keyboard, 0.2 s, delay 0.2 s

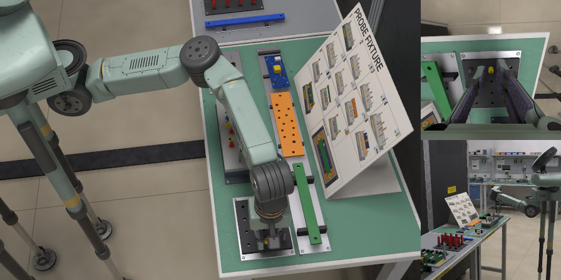R 67 1061 494, 0 100 0, -100 0 -5, 20. Camera 1918, -5 81 59, 100 6 0

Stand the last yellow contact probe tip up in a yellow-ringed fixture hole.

> f4 x20
